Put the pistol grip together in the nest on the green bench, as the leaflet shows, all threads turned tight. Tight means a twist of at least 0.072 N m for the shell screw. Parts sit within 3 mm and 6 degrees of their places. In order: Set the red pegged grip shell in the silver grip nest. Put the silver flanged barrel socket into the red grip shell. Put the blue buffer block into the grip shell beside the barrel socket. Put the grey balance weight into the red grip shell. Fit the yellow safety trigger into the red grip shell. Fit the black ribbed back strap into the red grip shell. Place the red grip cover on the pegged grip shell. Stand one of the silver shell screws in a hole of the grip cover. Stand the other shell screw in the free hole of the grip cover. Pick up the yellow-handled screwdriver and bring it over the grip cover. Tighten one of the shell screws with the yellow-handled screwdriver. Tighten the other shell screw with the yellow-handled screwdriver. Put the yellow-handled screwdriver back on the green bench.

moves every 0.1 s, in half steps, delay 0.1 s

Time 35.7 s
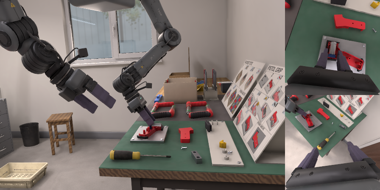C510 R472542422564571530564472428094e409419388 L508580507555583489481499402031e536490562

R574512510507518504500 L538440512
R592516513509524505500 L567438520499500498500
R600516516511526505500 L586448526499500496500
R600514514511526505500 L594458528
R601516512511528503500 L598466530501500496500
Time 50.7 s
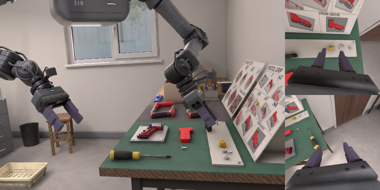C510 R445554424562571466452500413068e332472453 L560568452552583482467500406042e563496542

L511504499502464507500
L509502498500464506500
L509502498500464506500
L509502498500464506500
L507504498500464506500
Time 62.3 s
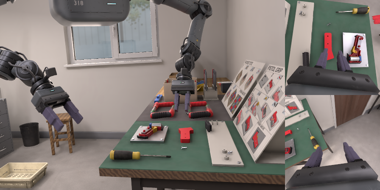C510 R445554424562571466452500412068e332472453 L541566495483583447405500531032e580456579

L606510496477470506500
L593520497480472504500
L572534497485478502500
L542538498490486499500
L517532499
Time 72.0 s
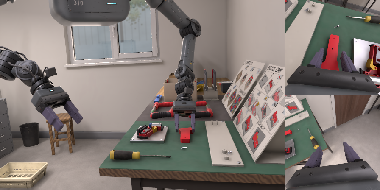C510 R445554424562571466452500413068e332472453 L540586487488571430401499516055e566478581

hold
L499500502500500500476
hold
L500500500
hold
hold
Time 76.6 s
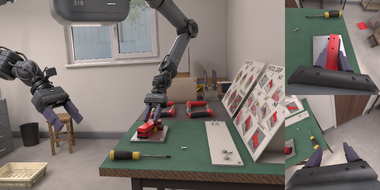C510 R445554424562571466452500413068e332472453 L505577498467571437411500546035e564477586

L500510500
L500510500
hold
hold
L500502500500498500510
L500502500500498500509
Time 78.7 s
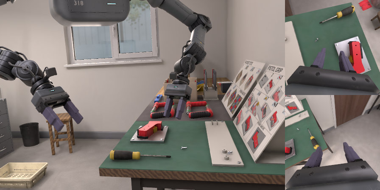C510 R445554424562571466452500413068e332472453 L529568476469587463424501565044e576475568

L577502431520520481500
L577502433520522481500
L577504433518522480500
L577506431517522480500
L577510431517522478500
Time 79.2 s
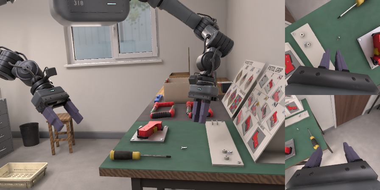C510 R445554424562571466451500413068e332472453 L550569457480597484439500579020e577482541

L575514433515522477500e494476381
L574522435513520477500e494464383
L573530438511518478500e480468392
L549544456507512485500e472488420
L523552478502506492500
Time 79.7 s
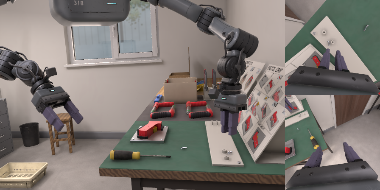C510 R445553423562571466452500413068e332472453 L570575439498600499455500589020e574476509

L507546496
L502530501
L499514502
hold
hold
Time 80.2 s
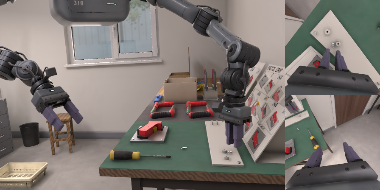C510 R445554424562571466452500413068e332472453 L572583438500600500456500590020e569478502

hold
L497512495500502500500e494494484
L493524494502504499500e485494473
L493524494e484498476
L499520498500502500500e489500486
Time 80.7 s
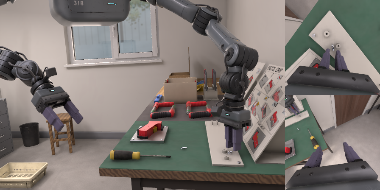C510 R445554423562571466452500413068e332472453 L571586437500600501458499591020e567477499

L502512501e495500494
hold
hold
L500500500500500500480
hold
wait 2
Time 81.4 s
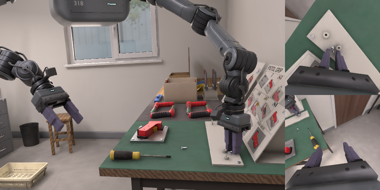C510 R445554424562571466452500412068e332472453 L571589437500600501458500591020e566477497

hold
hold
L500496500
L500484500
L499470502e523478507
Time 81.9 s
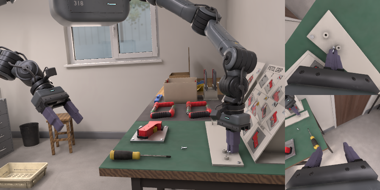C510 R445554424562571466452500413068e332472453 L571588437500600501458500591002e566477498

L490462514500498500500e533474522
L476462530500494500500e538482541
L456474556500490500500
L441488576500488500500
L433496584499486502500
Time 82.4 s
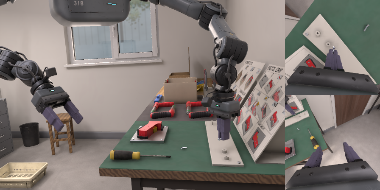C510 R445554424562571466452500412068e332472453 L564579446501600500453500588002e575473507

L430498585501486502500
L433500584502486501500
L433504582500486500500e505516558
L439510578500486500500e500518554
L446516567500488500500
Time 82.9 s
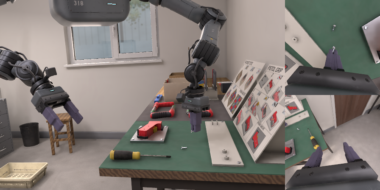C510 R445554424562571466452500412068e332472453 L546579469500600500442500581002e580475524

L463524545500492500500
L480530525
L491532510
L498530501
L500526500
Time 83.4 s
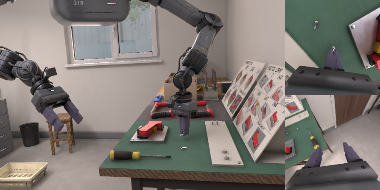C510 R445554424562571466452500413068e332472453 L538587478500600500438500578002e578479530

L500520500
L500512500
hold
hold
hold
L502498501500498500525
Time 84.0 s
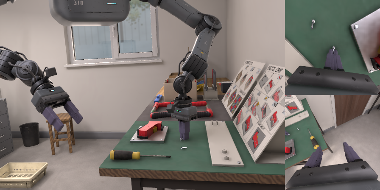C510 R445554424562571466452500413068e332472453 L538590478500600500438500578002e577481530

hold
L500500500
hold
hold
hold
hold
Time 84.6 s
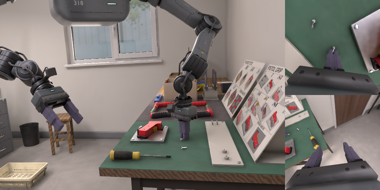C510 R445554424562571466452500413068e332472453 L538590478500600500437500578002e577481530

hold
hold
hold
L500492500
L500476500
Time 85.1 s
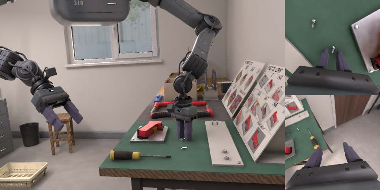C510 R445554424562571466452500413068e332472453 L538590478500600500437500578027e577481530

L492454491
L475436478
L468456474
L473502479
L484532491
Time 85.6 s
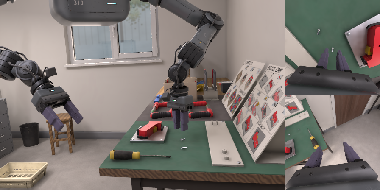C510 R445554423562571466452500413068e332472453 L533579474500600500437501578027e578479527

L494532498
L500520500
hold
hold
hold
L502510499500496500500
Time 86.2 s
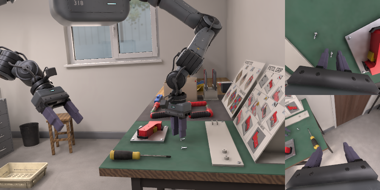C510 R445554424562571466452500413068e332472453 L532585473500600500437500578027e575482525

L502522499499494502500
L500526500499496502500
L500522500
L500512500
hold
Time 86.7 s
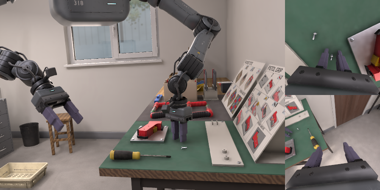C510 R445554424562571466452500413068e332472453 L532590473500600500435500576027e574484525

hold
L500500500500500500479
hold
hold
hold
hold
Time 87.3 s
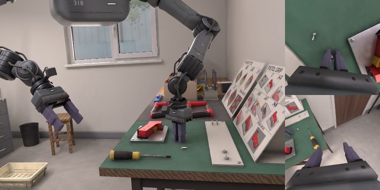C510 R445554424562571466452500413068e332472453 L532590473500600500435500576009e573484525

hold
L500490500
L500474500500500500497
L499450502498500501500
L493424504494500507500
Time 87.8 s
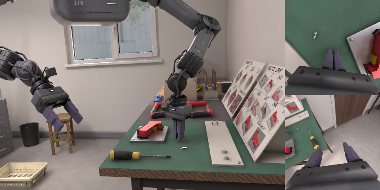C510 R445554424562571466452500412068e332472453 L532586473499600500435500576008e574483525

L485424508487500515500
L477444514480500523500
L471464519477500528500
L468476517476500530500
L468482515474500530500
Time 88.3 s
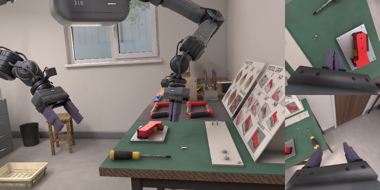C510 R445554424562571466452500412068e332472453 L527571477481597484435500576008e583473540

L471486514474498530500
L472488517474498530500
L472490517474500530500
R507502506500498500500 L470492516474500530500
R518504518500494500500 L472492517472500529500
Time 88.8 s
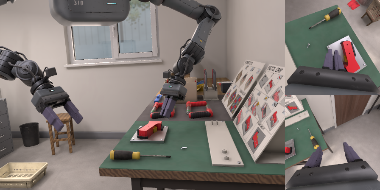C510 R445554424562571466452500412068e332472453 L518567481456581462434499575008e584466557

R535508538499488498500 L473492519472500529500
R555514559499480496500 L473492521474500530500
R568518571499476496500 L473492519475500528500
R575518577497474497500 L475490520475500528500
R576518581497474495500 L473492519474500530500
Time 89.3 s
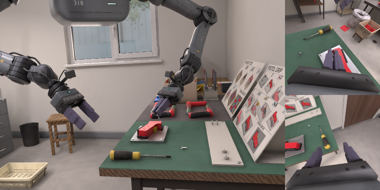C510 R459557438569569476467500406068e337481456 L511564486437555445434500576008e582467564

R574518581499474496500 L473494521476500530500
R572518578499474496500 L473496519477500528500
R572518578499474496500 L476500518475500528500
R566516572501476496500 L480510517478500523500
R555514560501480496500 L486526512487500515500
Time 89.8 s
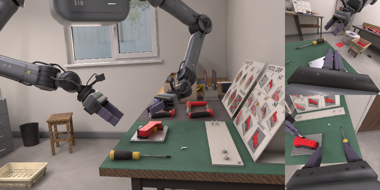C510 R480562460575565493491500400068e351496461 L504564491426522436435500576008e576475566

R539510543501484498500 L493534504493500508500
R525506528501490498500 L498530499
R512504514 L498520499
R505502506500498500500 L500510500
hold
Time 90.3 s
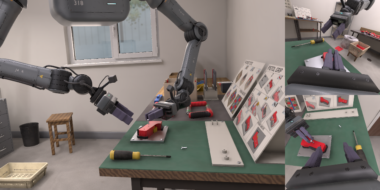C510 R488564469577564501501500400068e359502462 L502571493425515435435500576008e570484565

hold
hold
L500506500501500504500
R500500500 L502510501502500507500
L500510500
L500510500
